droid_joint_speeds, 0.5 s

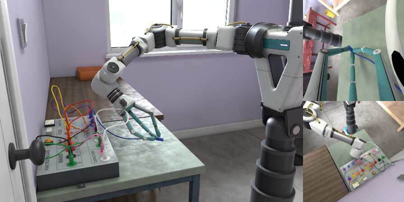R joints 99 45 -113 90 140 -81 67, 458 -159 48, -56 47 -69, 57 -38 -72, 9, tips 0 -20 200, 6 0 196, -7 0 196. Torso joints 314. Base. Camera 767 720 474, -31 -91 -29, -95 32 -1

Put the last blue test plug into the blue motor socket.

[0.44, 0.26, 0.12, 0.46, -0.23, -0.07, -0.10, 0.93, 0.000, 0.000, 0.000, 0.000, 0.000, 0.000, 0.000, 0.000, 0.000, -0.002, 0.000, 0.000, 0.000]
